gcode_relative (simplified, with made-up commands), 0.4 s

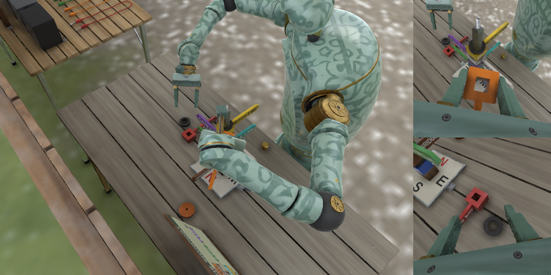R 541 -50 816, 6 74 -67, 100 -9 -2, 68. L 407 312 1089, -14 -69 -71, -96 28 -9, 44. Base. Camera 457 874 1871, 0 -58 -81, -100 1 -1

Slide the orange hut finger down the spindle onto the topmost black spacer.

T1 G91 G1 X6.6 Y-8.8 Z-16.7 A-0.3 B-0.4 C-0.3 S67.9
T2 G91 G1 X-6.8 Y-76.0 Z60.5 A3.3 B1.8 C-20.9 S33.6
